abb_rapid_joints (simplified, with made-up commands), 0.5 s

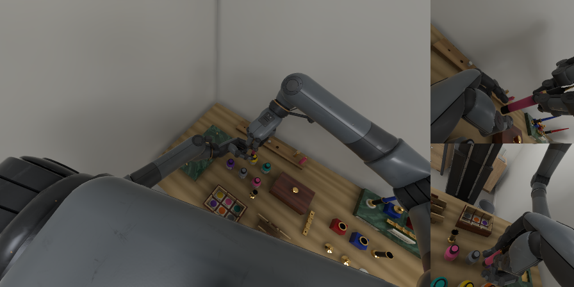R joints 52 37 -54 100 102 -90 -76, 437 -19 212, -3 -1 -100, -80 60 2, 6, tips 17 35 123, 24 57 125, 6 58 124, -14 43 57. L joints -5 27 -28 103 100 -35 19, 439 -12 137, -17 -98 -1, -95 16 28, 12, tips 17 -26 124, 25 -66 125, 6 -44 75, -13 -40 66. Torso joints 792. Base. Head 20 60. Camera 113 23 730, 47 17 -87, 34 -94 0
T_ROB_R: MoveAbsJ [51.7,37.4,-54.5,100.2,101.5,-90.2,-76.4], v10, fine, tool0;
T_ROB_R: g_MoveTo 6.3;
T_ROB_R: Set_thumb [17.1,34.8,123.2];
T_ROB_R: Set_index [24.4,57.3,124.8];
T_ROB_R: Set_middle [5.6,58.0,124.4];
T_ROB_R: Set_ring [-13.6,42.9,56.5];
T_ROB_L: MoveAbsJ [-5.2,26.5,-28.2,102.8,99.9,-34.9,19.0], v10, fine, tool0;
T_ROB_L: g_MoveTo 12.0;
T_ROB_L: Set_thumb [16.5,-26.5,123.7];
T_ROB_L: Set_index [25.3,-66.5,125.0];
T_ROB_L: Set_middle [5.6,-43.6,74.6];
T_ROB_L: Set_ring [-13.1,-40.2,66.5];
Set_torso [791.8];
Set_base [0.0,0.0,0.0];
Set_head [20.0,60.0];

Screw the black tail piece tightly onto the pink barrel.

T_ROB_R: MoveAbsJ [51.5,37.7,-54.4,100.4,101.6,-90.3,-76.4], v10, fine, tool0;
T_ROB_R: g_MoveTo 0.0;
T_ROB_R: Set_thumb [17.1,43.1,121.0];
T_ROB_R: Set_index [24.4,54.2,124.0];
T_ROB_R: Set_middle [5.6,51.2,121.4];
T_ROB_R: Set_ring [-13.5,43.0,56.5];
T_ROB_L: g_MoveTo 0.9;
T_ROB_L: Set_thumb [16.6,-34.4,123.7];
T_ROB_L: Set_index [24.0,-57.3,125.1];
T_ROB_L: Set_middle [5.6,-43.5,74.6];
T_ROB_L: Set_ring [-13.3,-40.3,66.0];
Set_head [19.9,59.9];
